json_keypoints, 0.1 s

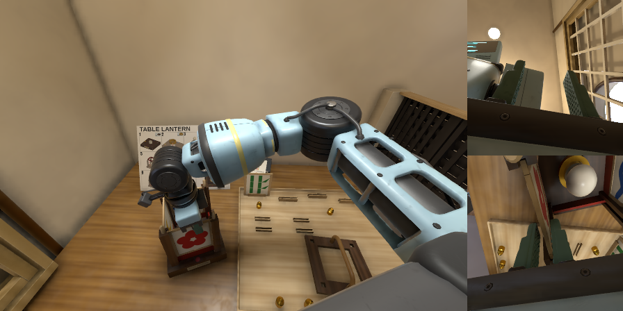R 396 -17 1033, 1 -14 -99, 100 2 1, 16. L 118 266 1051, 48 5 88, 4 100 -7, 52. Base. Camera 103 -26 1455, 78 -25 -57, -30 -95 0
{"right": {"points": [394.9, -0.1, 1151.8, 378.3, -17.6, 1032.9, 414.1, -16.7, 1033.2]}, "left": {"points": [60.7, 260.4, 945.6, 119.7, 301.6, 1048.1, 117.0, 230.2, 1053.2]}, "base": [0.0, 0.0, 0.000]}

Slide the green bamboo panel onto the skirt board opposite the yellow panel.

{"right": {"points": [394.7, 0.0, 1151.9, 378.1, -17.4, 1033.0, 413.9, -16.6, 1033.3]}, "base": [-0.1, 0.3, 0.000]}
